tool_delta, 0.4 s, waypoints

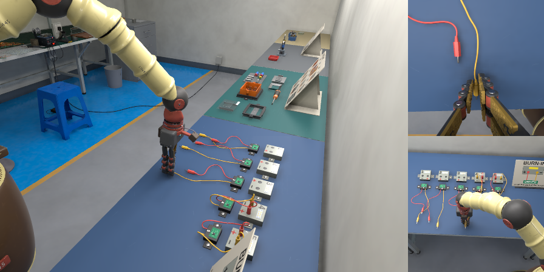R -97 615 818, -8 100 3, -36 -1 -93, 11. Base. Camera 639, 2 50 87, 100 -5 0

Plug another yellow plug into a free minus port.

R550474441500540500489 B500500500
